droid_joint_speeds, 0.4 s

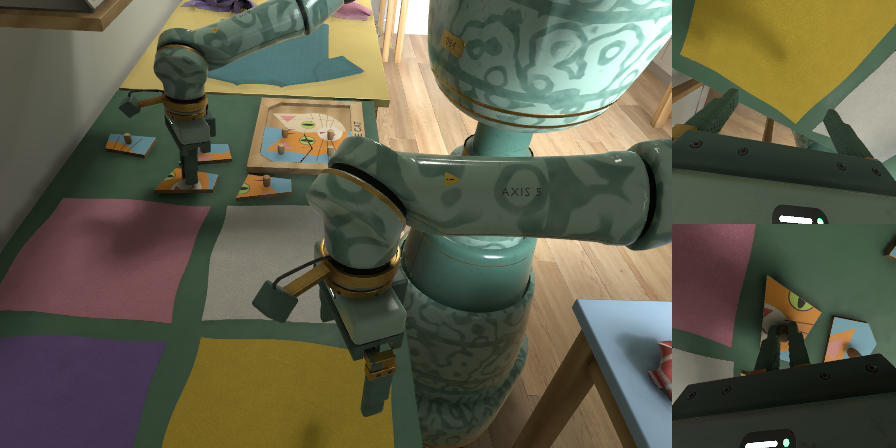R joints 43 -12 6 35 143 83 155, 543 -142 781, 8 1 -100, 14 -99 0, 12. L joints 32 46 -42 87 84 -102 57, 437 351 864, -1 0 -100, 0 -100 0, 110. Torso joints 430. Base. Camera 581 631 1307, -30 -70 -65, -94 35 5

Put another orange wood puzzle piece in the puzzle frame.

[-0.10, -0.01, -0.04, 0.24, -0.05, 0.17, -0.08, 0.94, 0.00, 0.00, 0.00, 0.01, 0.00, 0.00, 0.00, 0.00, 0.000, 0.000, 0.000, 0.000]
